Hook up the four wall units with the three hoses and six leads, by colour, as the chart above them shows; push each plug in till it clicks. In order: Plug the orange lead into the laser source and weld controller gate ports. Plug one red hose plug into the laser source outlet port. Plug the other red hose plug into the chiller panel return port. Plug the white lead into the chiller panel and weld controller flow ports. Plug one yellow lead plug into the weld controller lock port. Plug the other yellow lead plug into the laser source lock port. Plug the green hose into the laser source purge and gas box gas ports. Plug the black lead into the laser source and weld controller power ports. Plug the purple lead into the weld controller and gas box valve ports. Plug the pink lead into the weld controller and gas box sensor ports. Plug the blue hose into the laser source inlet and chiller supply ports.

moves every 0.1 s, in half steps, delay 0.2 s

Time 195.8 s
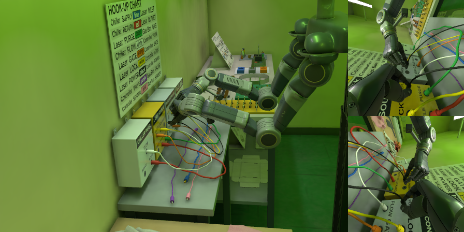C520 R490644648430571496478473406002t513535624i516558625m507545562r490543556l478542551e599644679 L485644624441573535479528406002t514466625i516443626m507455562r490457556l478458551e575644575

R500500500500502503500
hold
R504498498500500500500
L503498500
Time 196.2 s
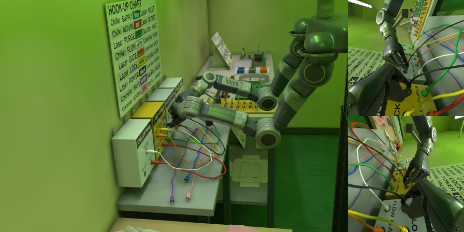C520 R489647648429571496478473406002t513535624i516558625m507545562r490543556l478542551e599644678 L484647625441573535478528406002t514466625i516443626m507455562r490457556l478458551e575644575

hold
R500498500 L500498500
R498496503 L498496499
R498494503 L498496499
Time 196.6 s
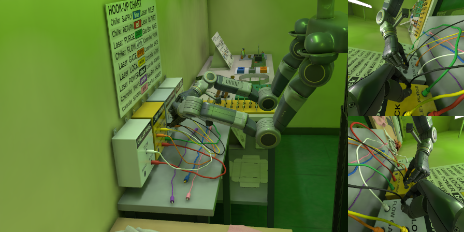C520 R489647648430571496478473406002t513535624i516558625m507545562r490543556l478542551e599644678 L484647625441573535479528406002t514466625i516443626m507455562r490457556l478458551e575644575

Rt503511496
hold
hold
hold
